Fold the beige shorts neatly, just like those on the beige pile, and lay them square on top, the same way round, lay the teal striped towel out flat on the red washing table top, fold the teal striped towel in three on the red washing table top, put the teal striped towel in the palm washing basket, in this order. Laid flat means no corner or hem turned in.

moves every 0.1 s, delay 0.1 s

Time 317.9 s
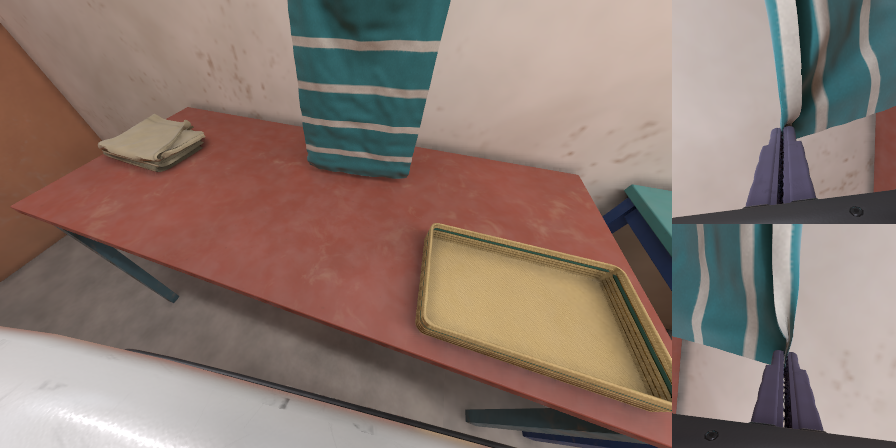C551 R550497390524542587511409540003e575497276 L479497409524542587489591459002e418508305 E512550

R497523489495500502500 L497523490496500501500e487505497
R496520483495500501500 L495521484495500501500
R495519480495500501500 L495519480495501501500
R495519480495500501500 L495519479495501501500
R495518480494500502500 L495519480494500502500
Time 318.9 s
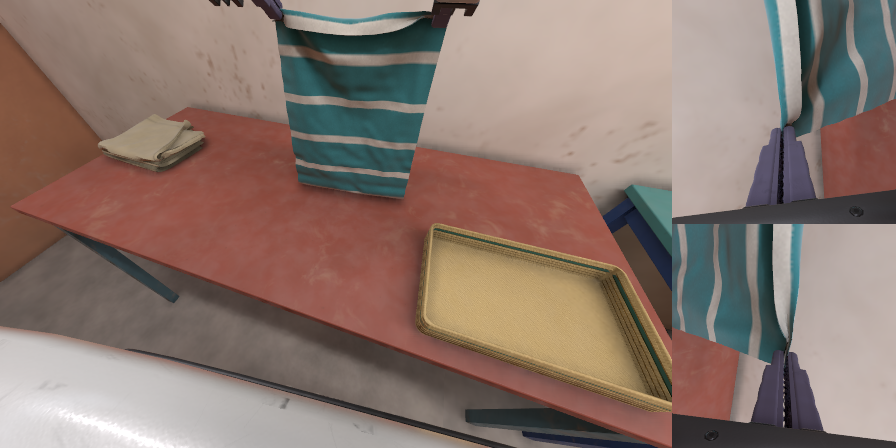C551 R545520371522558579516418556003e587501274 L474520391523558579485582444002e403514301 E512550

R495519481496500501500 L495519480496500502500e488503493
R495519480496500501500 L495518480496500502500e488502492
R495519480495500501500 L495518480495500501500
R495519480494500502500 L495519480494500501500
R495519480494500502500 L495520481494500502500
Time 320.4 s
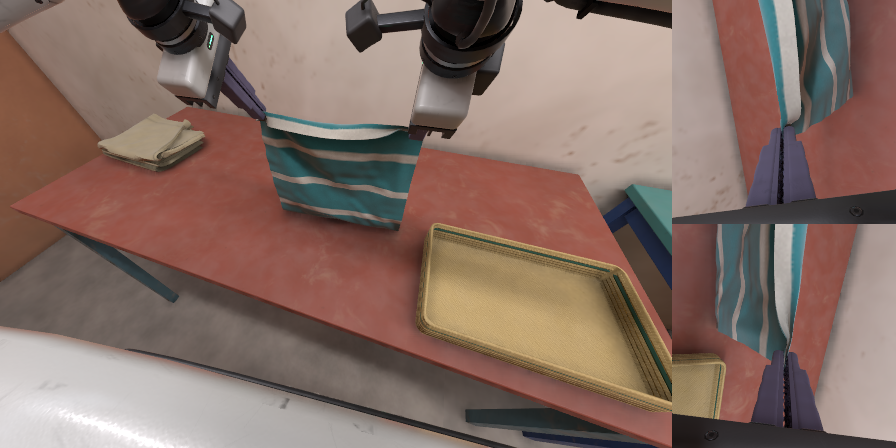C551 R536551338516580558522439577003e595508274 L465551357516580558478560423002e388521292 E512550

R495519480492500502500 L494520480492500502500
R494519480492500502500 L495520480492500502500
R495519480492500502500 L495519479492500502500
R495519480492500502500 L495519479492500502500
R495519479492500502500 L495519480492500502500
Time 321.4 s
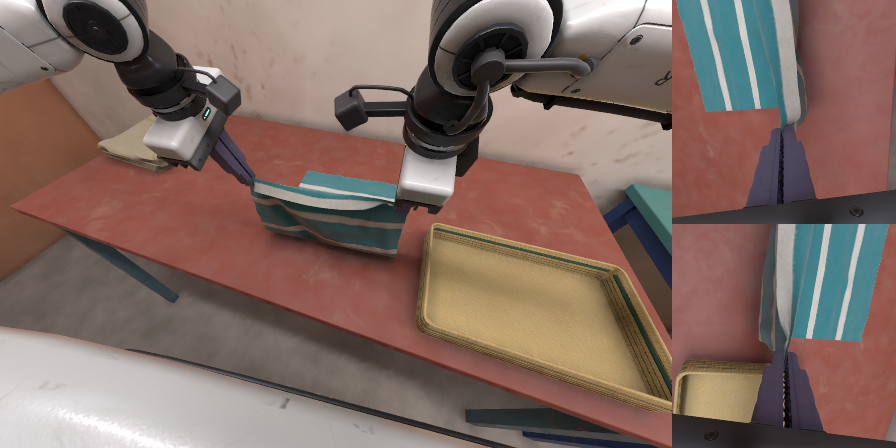C551 R530573315508594532526467591003e597517276 L459573334509594532475533409002e384526288 E512550

R495520479490500503500 L495519479490500503500e500500500
R495520479489500503500 L495519479490500503500
R494519479489500502500 L495519480490500503500
R494518480489500503500 L495519480489500503500
R495518480489500503500 L495518480489500503500
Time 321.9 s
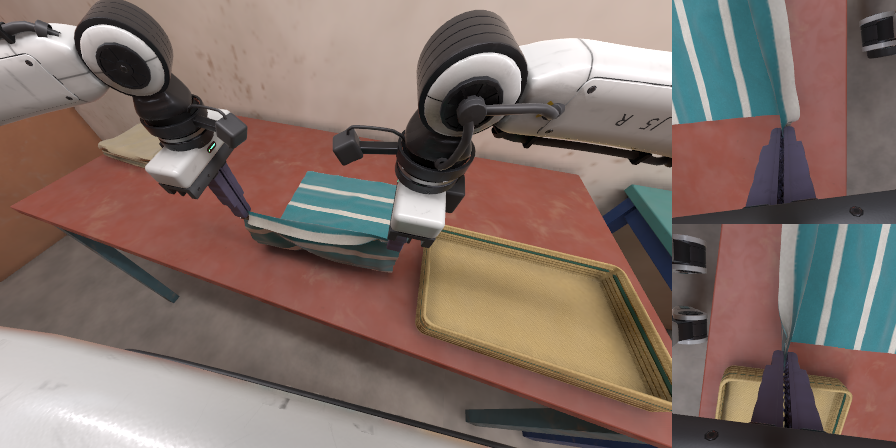C551 R526584303504599513527486595003e597523277 L456584323504599513473514405002e383528288 E512550

R496517481489500503500 L495517481489500503500
R496515483489500503500 L495515483489500503500
R497512487491500503500 L497511487491500502500
R498508492494500502500 L498508491494500501500
R499503496 L499504495497500501500
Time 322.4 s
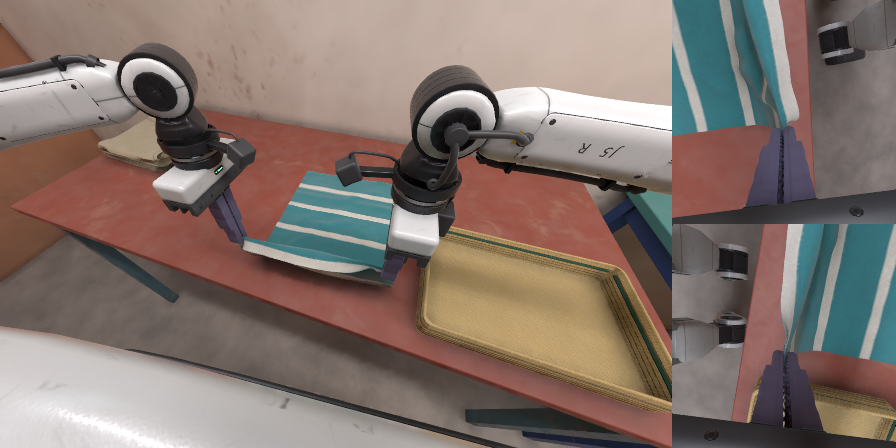C551 R524592294498600495527506596003e598530278 L453592314499600495473495404002e384531290 E512550

R499501499
hold
R500500500
hold
L500500501
R501499504498500501500 L501499504499500500500
R503499508496500501500 L502499508497500501500
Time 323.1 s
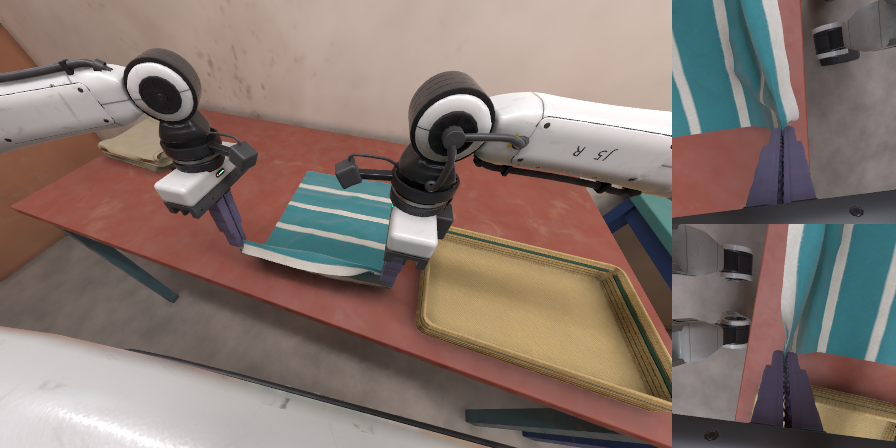C551 R524592293498600494527507596003e598531278 L453592313498600493473493404002e385531290 E512550

R505499512494500501500 L504499512494500502500
R505499515493499502500 L506499515493500502500
R506499516493499502500 L506499517493501502500
R506499517493500502500 L505499518493501502500
R505499517492500502500 L505499517493500502500e521495515
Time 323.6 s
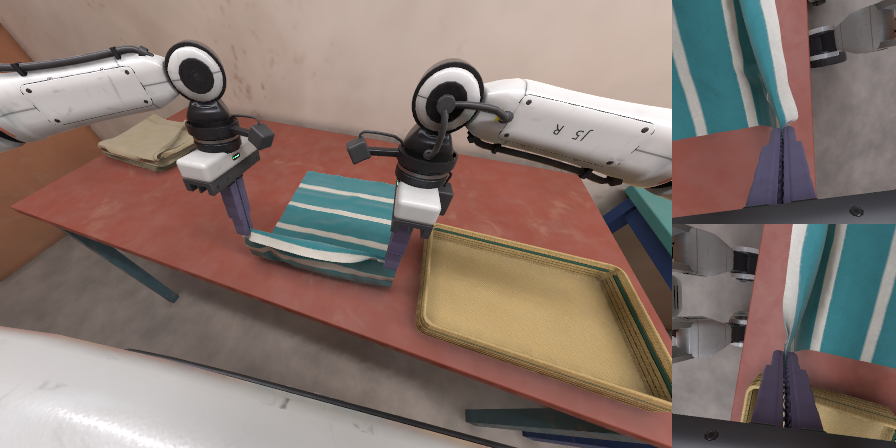C551 R527592300495598482526518595003e597533279 L456592320495598482473482405002e392531297 E512550

R505500517492500502500 L505500517493500502500e521496514
R505503517494500501500 L504502518494500502500
R504506517496500501500 L504506517495500502500
R504508516496500501500 L504509516497500501500
R504511515496500501500 L504511515497500501500
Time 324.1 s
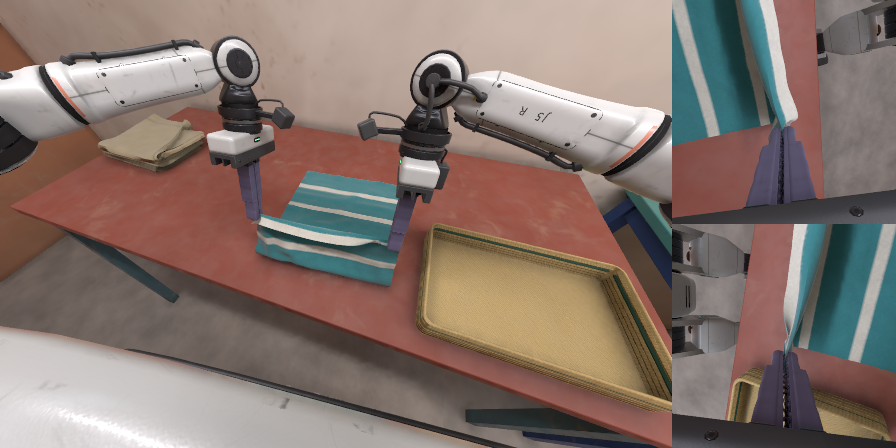C551 R529593310491595469525532591003e592536281 L458593330491595469474468409002e404531305 E512550

R503513514497500501500 L504512514497500501500
R503513513497500501500 L503513513497500501500
R503511510 L502511510498500501500
R502508507499500500500 L502508507498500501500
R501504503499500500500 L501504504
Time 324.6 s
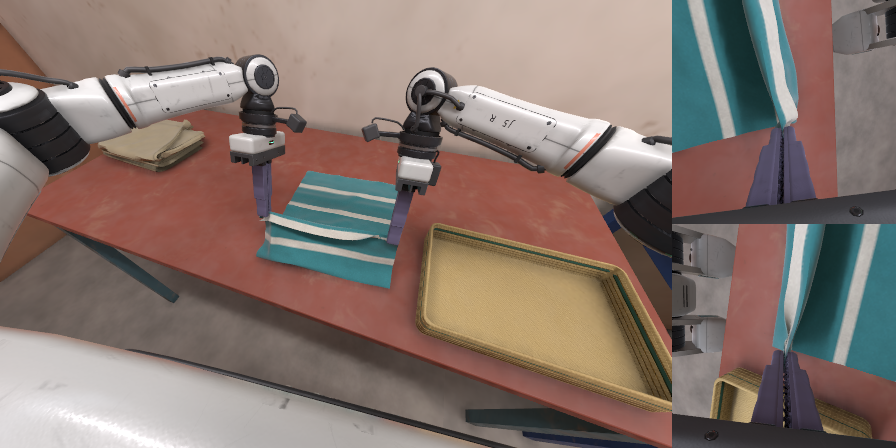C551 R531599317489592463525538589003e586539284 L460599337490592463474462411002e413534309 E512550

hold
R500500500
hold
hold
hold
hold
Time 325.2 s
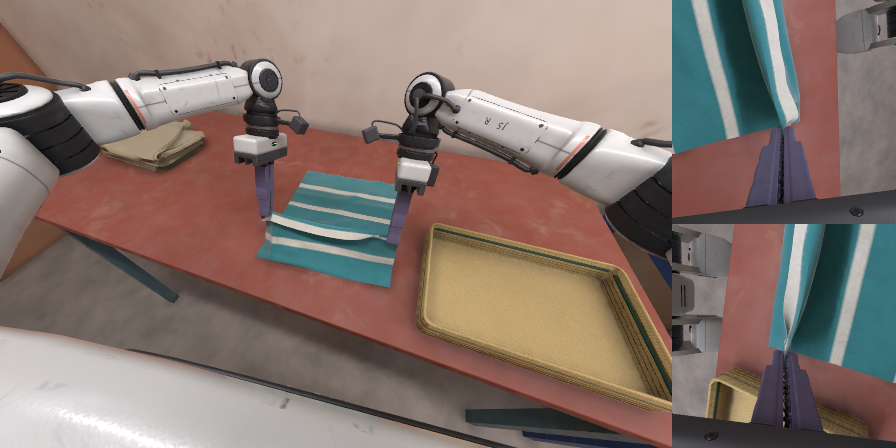C551 R532600318489592462525539589003e585540284 L460600338489592463475461411002e415535310 E512550

R500500499 L500500499 B501500500
R499500497 L500500497 B503500500
R499500495 L499500495 B505500500
R499500494 L499500494 B506500500
R498500492 L499500492 B508500500
R498500491 L498500490 B510500500
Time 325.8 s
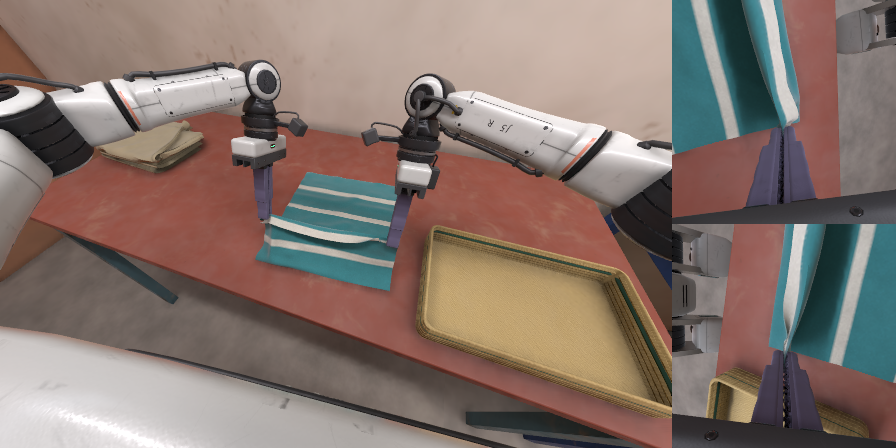C551 R531600316489592463525539589003e586540283 L460600336489592463475461411002e413535309 E512550

R498500490 L497500489 B512500500
R497500488 L497500488 B513500500
R497500487 L497500487 B513500500
R497500486499500500500 L497500486 B514500500
R497500485 L497500485e489497494 B515500500
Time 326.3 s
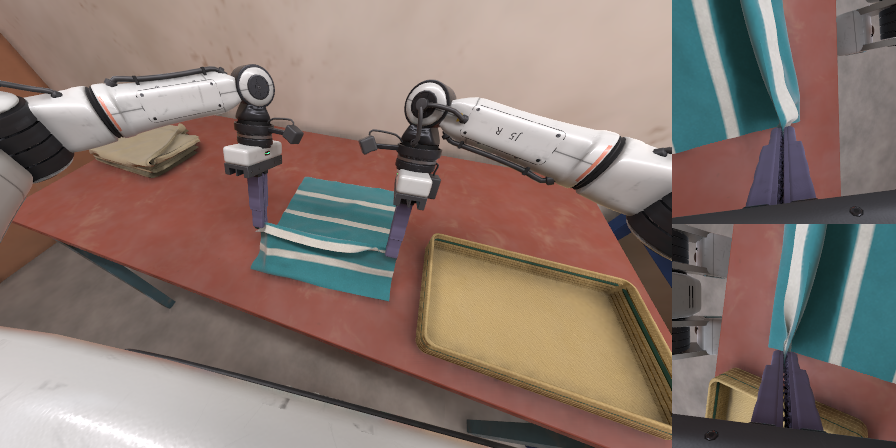C551 R529600309490592463525539589003e590541281 L458600329489592463475462411002e408535306 E512550

R497500485 L497500485 B516500500
R497500485 L497500486 B516500500
R497500485 L497500486 B515500500
R497500486 L497500485 B515500500
R497499486 L497499486 B515500500
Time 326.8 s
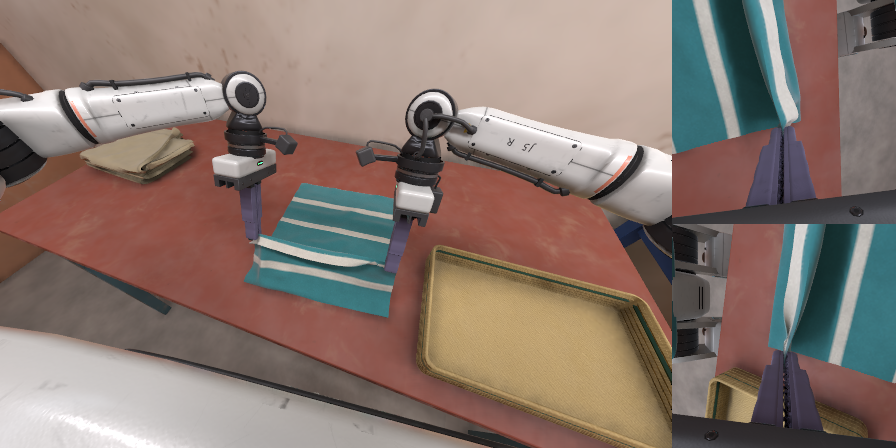C551 R528600301489592462525539589003e594541279 L457600321489592463475461411002e402534303 E512550

R497500487 L497499487 B514500500
R497500488 L498500488 B513500500
R498500489 L498500489 B511500500
R498500490 L498500490 B510500500
R498500491 L498500491 B509500500
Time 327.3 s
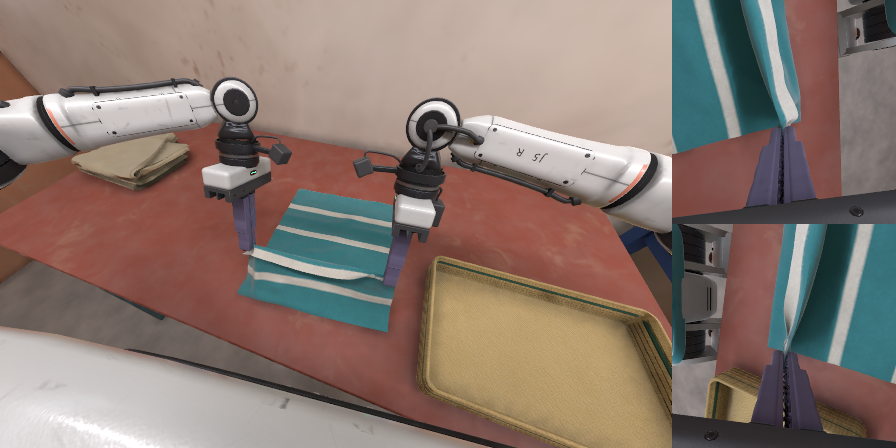C551 R526600294489592462525539589003e596542278 L455600314489592463475461411002e398535301 E512550

R499500494 L499500493 B507500500
R499500496 L499500495 B505500500
R499499496 B503500500
L500500499
R500500500
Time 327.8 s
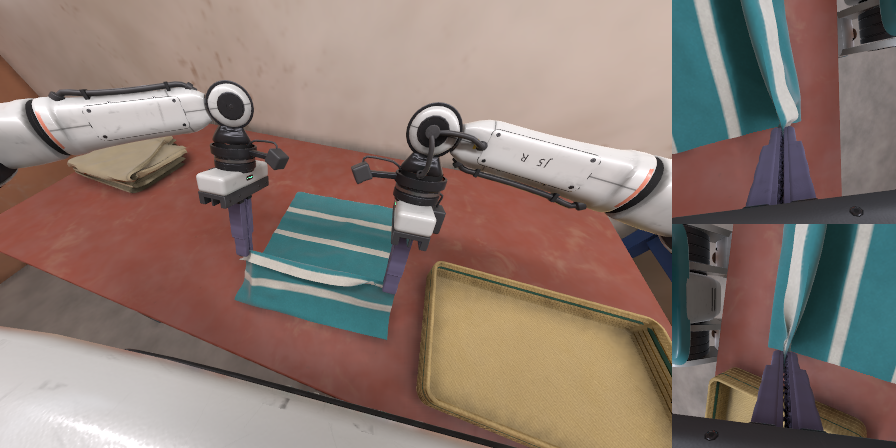C551 R526600291489592462525539588003e597542278 L455600311489592463475461411002e396535300 E512550

hold
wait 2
R501502502498500500500 L501502502498500500500
R502505504497500501500 L502505504497500501500
R502508507496500502500 L502508507496500502500
R503509508494500502500 L503509509494500502500
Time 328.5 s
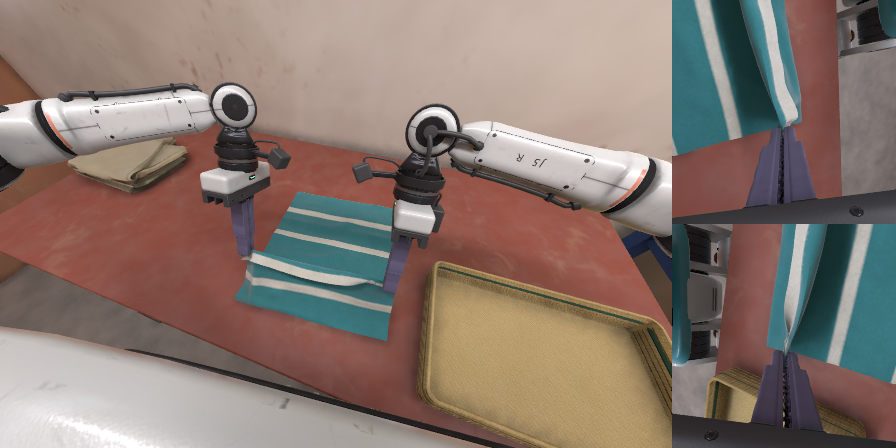C551 R526601292489591460525542588003e597543279 L455601312489591460475459412002e398536301 E512550

R504510509494500501500 L504510510494500502500
R503510510494500501500 L504510510494500502500
R503510509494500502500 L503510510493500502500
R503510509493500502500 L503510510493500502500e519502509
R503510510493500502500 L503510510494500502500e522498510
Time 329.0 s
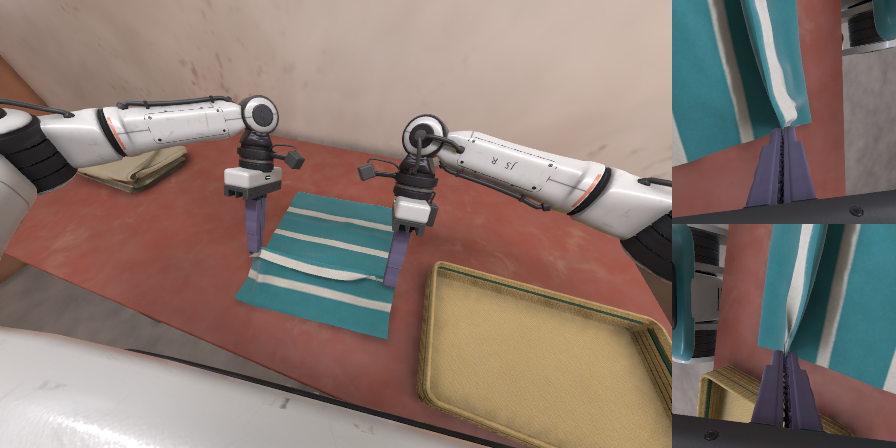C551 R528606297486585449523553582003e593548280 L457606317486585449477447418002e407539307 E512550

R503509510494500502500 L503508511494500502500e521502508
R504509510495500501500e487500505 L503509511495500501500e521505508
R503510510496500501500e486496506 L504510511496500501500e521504507
R503509512497500501500 L504509512497500501500e522501506
R504510511497500501500 L503510512497500501500e522504505
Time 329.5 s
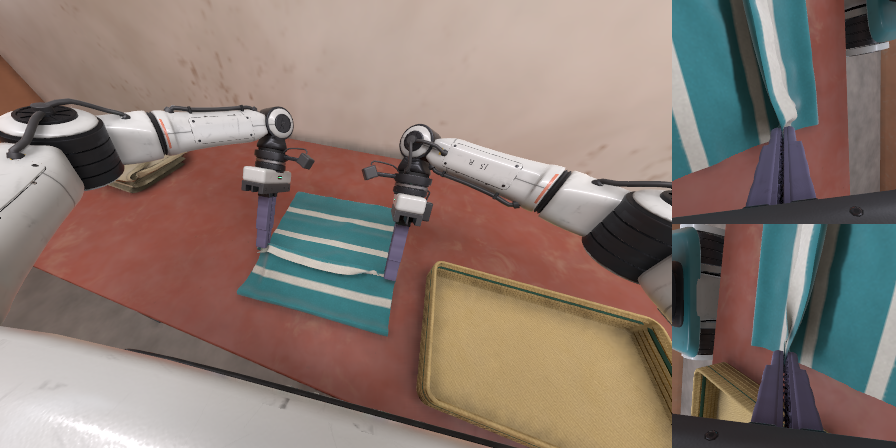C551 R530612303483578440521563575003e585550283 L459612323483578440479437425002e420541311 E512550

R503509511497500501500 L503509512497500501500
R503509511497500500500 L503508512497500501500
R503507509497500500500 L503507510498501501500
R501505506 L502505507498501501500
R501502503499500500500 L501503503499500501500
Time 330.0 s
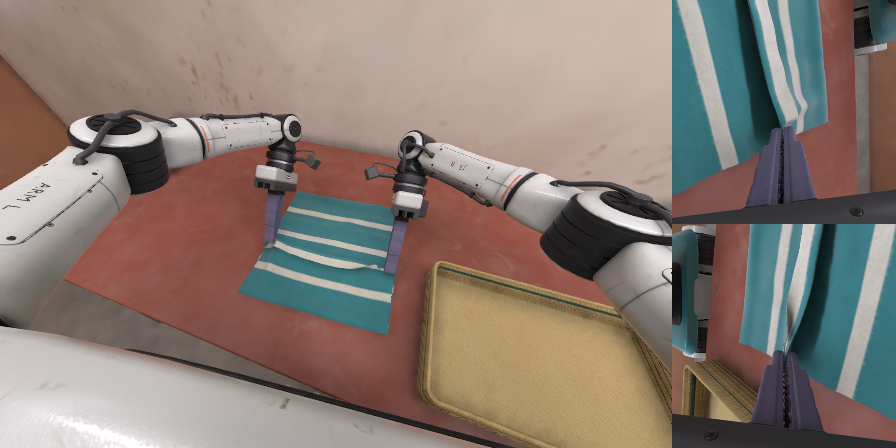C551 R531616309481573435520568571003e575553285 L461616330482574435480433429002e433545314 E512550

hold
hold
R500500500
hold
hold
hold
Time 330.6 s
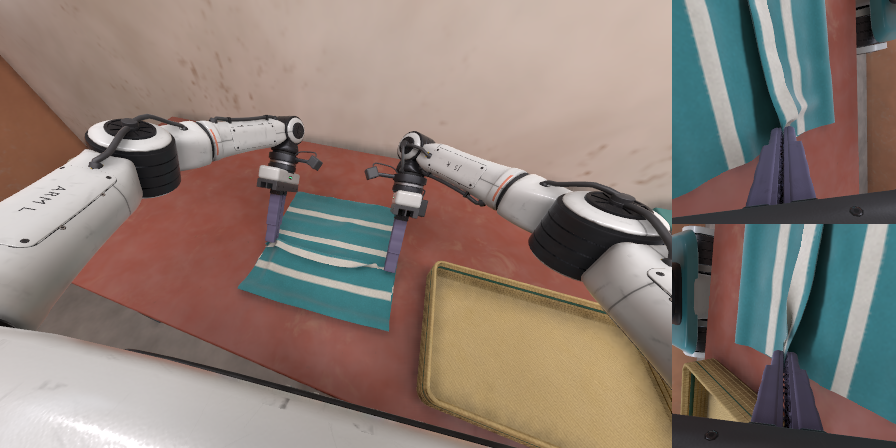C551 R532617309481573434520568570003e573553286 L461617330481573434480432430002e435546314 E512550

R500500500500500500510 L500500500500500500511
hold
R500500500
hold
hold
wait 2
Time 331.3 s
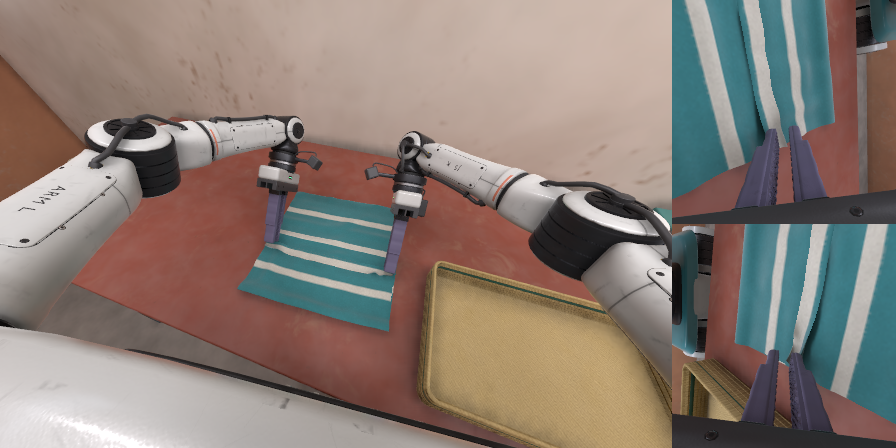C551 R532617309481573434520568570013e573553286 L461617330481573434480432430013e435546314 E512550

hold
hold
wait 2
R500500503502500500500 L501500503501500499500
R501500506503500499500 L501500506503500499500
R503500509505500499500 L502499509505500499500
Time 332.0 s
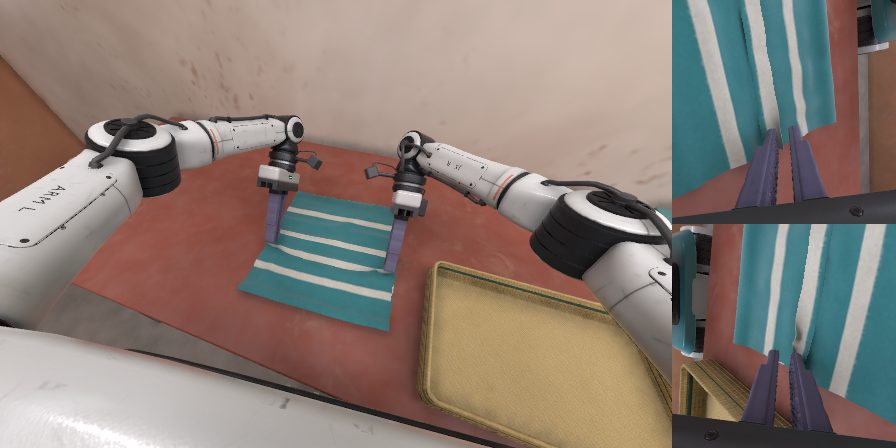C551 R532617310481574436520567571013e573553286 L461617331482574435480433429013e435546314 E512550

R503500511506499499500 L503499511506500498500
R503500512507500498500 L503500512506500498500
R503500512507500498500 L502500511507500498500
R504499512507500498500 L503500512508500498500
R503499512508500498500 L503499512508500498500
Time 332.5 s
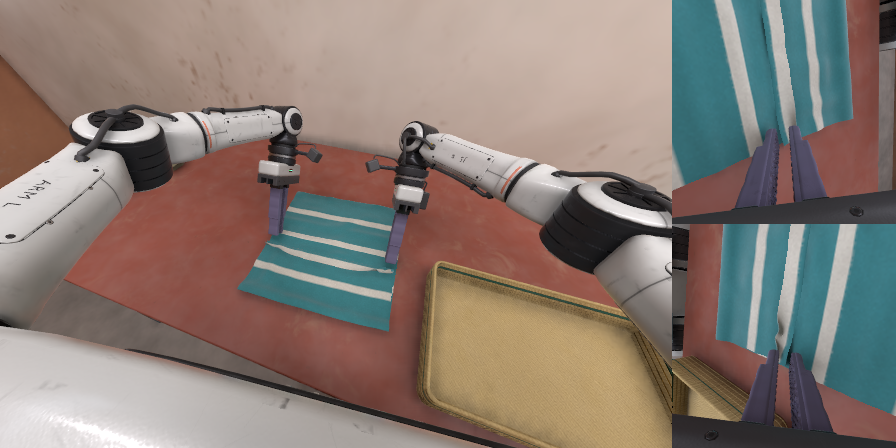C551 R533617316484582445522557579013e574550286 L463617337484582445478443421013e433543314 E512550

R503499511508500498500 L503499511507500498500
R502498510508500498500 L503498511508500498500
R502497510508500498500 L502497510508500498500
R503496509507500498500 L502495509508500497500
R503494509507500498500 L502495509508500498500e489489499
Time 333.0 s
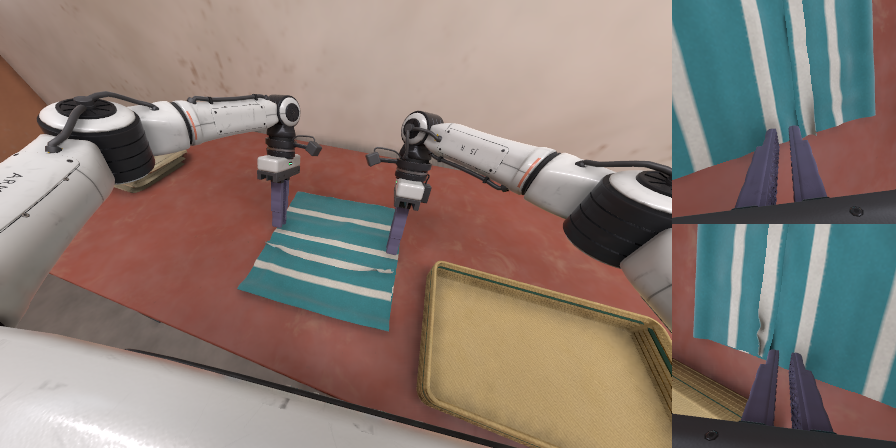C551 R535616322488590458524544587013e579546286 L464616343488590458475456414013e429540314 E512550

R502492509508500498500 L503493509507500498500e492488498
R502492509507500498500 L503492509507500498500
R502492509507500498500 L502492509507500498500
R502492508506500498500 L502492508506500498500
R502492508506500499500 L502492508506500498500
